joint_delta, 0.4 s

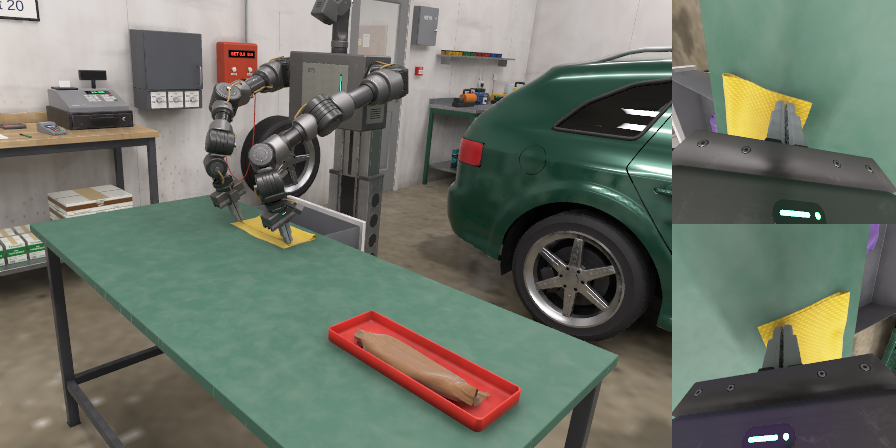R joints 78 -4 -122 48 -65 33 66, 513 -58 824, -37 11 -92, -91 15 39, 2. L joints 79 -1 -140 35 -67 47 32, 554 210 824, -39 1 -92, 91 -15 -39, 2. Torso joints 814. Base. Camera 1719 1245 1389, -77 -56 -31, -60 80 5

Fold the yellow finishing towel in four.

R503513517535505458519524 L507530559546496429510523 B500500500
